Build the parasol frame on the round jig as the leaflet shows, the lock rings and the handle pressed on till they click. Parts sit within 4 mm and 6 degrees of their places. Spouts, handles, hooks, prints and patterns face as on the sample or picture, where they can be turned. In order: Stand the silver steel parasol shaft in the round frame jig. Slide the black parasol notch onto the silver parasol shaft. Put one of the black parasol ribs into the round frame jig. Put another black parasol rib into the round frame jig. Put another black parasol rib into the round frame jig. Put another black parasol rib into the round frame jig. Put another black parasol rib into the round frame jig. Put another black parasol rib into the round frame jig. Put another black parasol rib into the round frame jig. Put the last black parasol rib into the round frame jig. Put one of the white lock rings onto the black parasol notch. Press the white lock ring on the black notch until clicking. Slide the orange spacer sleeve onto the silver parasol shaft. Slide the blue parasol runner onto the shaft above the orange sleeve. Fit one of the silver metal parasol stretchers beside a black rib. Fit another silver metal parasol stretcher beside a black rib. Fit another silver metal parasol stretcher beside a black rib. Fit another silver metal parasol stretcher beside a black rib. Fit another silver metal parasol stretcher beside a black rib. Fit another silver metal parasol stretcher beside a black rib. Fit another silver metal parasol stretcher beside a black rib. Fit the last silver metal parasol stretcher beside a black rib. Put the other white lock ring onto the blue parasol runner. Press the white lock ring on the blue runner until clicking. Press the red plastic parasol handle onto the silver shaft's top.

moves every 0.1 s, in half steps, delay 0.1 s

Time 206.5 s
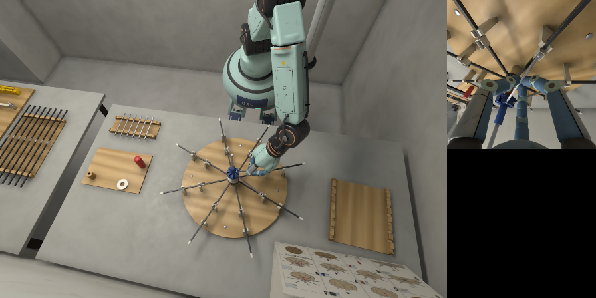C562 R515707338458590490520499402002t500490646i506505645m494505645e528586400

Rt500493501i508503502m491503502
Rt500494501i509504502m491504502
Rt500497500i505502501m495503501
Ri502501500m498501500
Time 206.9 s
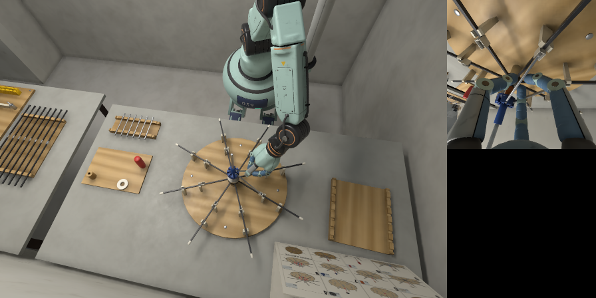C562 R515707338458590490520499402014t500484647i512507646m488507646e528586400

hold
R504488501
R515468504
R517456508498504499500
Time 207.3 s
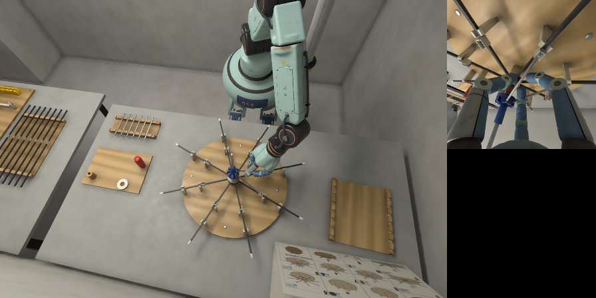C562 R515707338458590490520499402020t500482646i515509647m484509647e528585401

R508454516497508498500
R480464530494516495500
R441482548490528490500
R411496561487538488500
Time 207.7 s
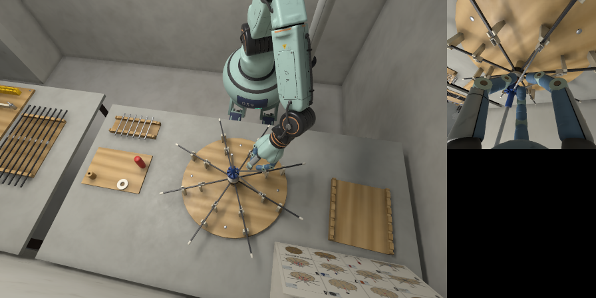C562 R517698341459591490515496401020t500482646i515509646m484509647e527580409

R398498566487542488500
R393496565487542488500
R392496564488542489500
R389496561488544489500
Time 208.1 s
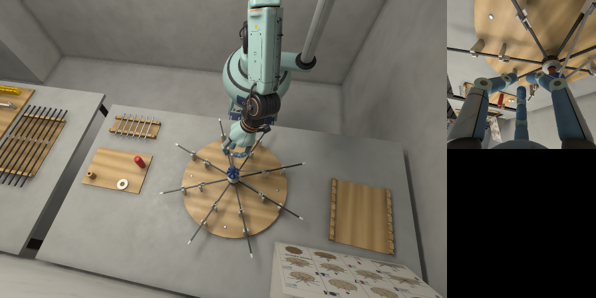C562 R498697354465593492487486402020t500482646i515509646m484509647e519574420

R388496556488544489500
R386498554490546487500
R386502552490548487500
R387508550491548488500
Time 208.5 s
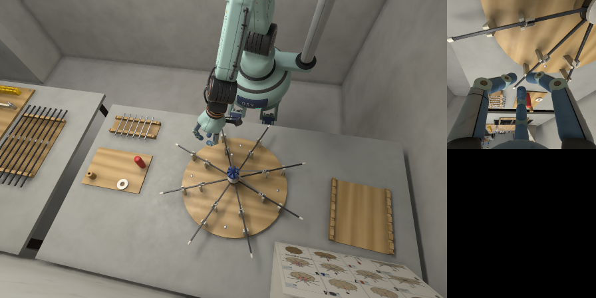C562 R471696369473596494450481416020t500482646i515509646m484509647e514572426

R387512550492550487500
R389516547492552487500
R389520547494554488500
R392524546496556489500
